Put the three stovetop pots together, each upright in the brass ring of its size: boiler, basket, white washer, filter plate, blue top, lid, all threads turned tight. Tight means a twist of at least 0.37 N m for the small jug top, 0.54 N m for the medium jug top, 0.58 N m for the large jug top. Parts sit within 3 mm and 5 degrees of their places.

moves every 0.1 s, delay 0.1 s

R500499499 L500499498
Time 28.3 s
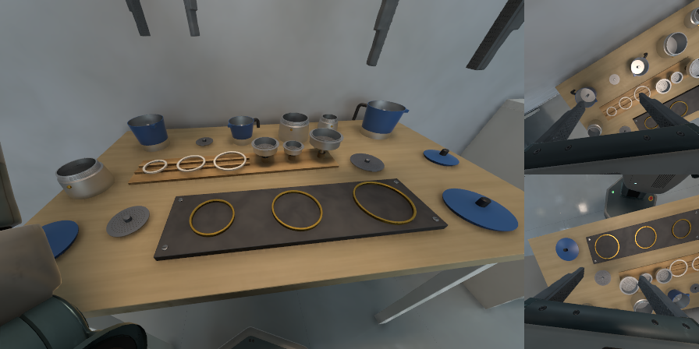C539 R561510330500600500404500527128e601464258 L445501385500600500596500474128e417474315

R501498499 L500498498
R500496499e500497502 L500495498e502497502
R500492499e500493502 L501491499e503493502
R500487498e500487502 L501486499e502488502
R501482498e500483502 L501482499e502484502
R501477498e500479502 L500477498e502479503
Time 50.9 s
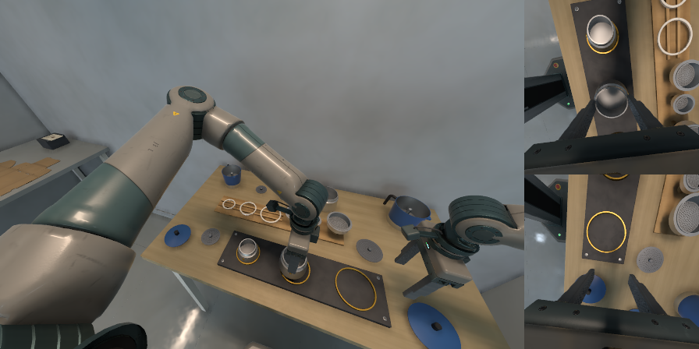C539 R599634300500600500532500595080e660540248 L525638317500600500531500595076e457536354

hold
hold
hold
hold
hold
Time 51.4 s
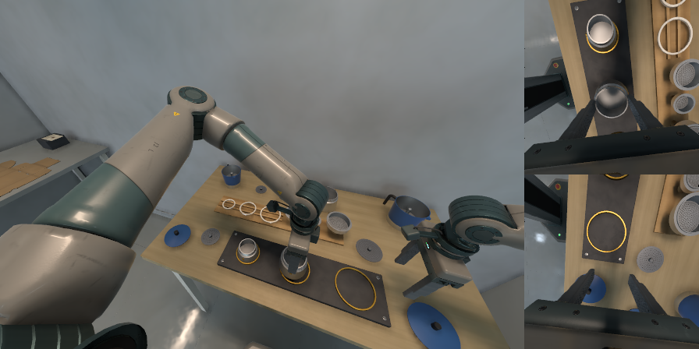C539 R599634301500600500532500595080e660540248 L525639317500600500531500595076e457537354

R497499500 L497499500
hold
hold
hold
hold
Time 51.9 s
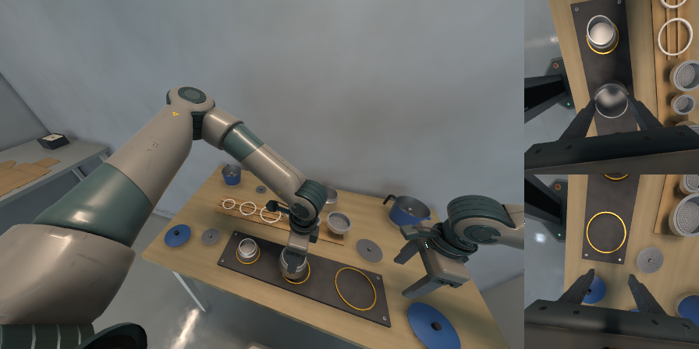C539 R599634301500600500532500595080e660540248 L525639318500600500531500595076e457537354

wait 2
L501500498
L503500497
L505501497
L505501497
L504503497
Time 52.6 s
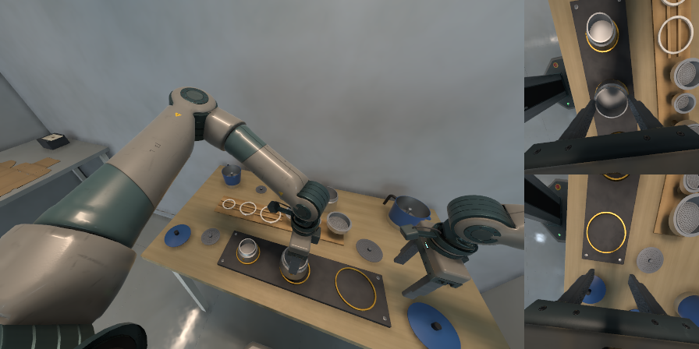C539 R599634301500600500532500595080e660540248 L526639317500600500531500595076e458537354

L502504498
L501505499
L499506499
L499506499
L499505499
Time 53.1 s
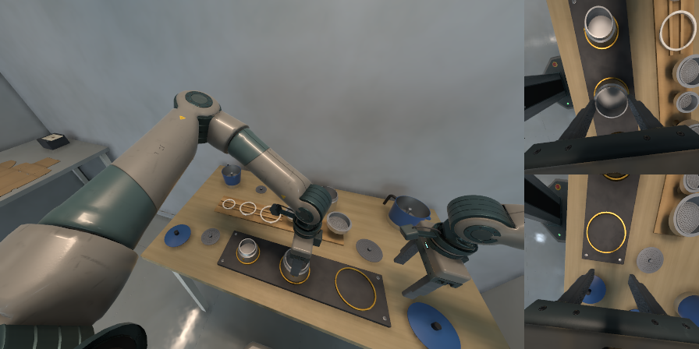C539 R599634301500600500532500595080e660540248 L527642317500600500531500595076e460539354

hold
hold
hold
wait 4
L499499499500500500521
hold
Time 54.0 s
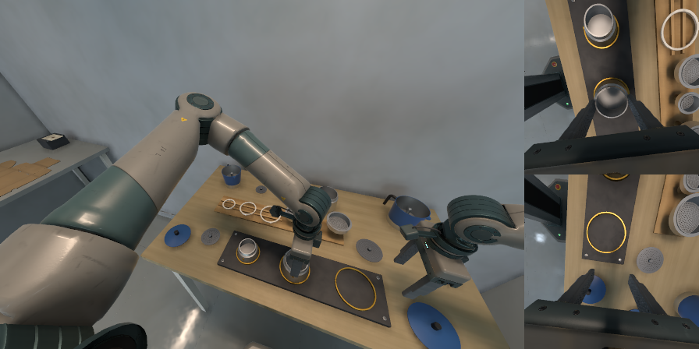C539 R599634301500600500532500595080e660540248 L528643317500600500531500595076e460540354

L499498499
L498497500
L498491500
L499485501
L503477505
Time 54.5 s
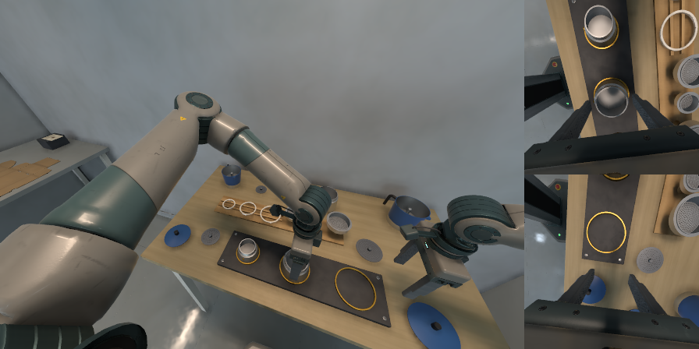C539 R599634301500600500532500595080e660540248 L527641317500600500531500595097e460539354

L507472513
L516475528e498485498
L524482542e501493499
L530492553e509502499
L532499557
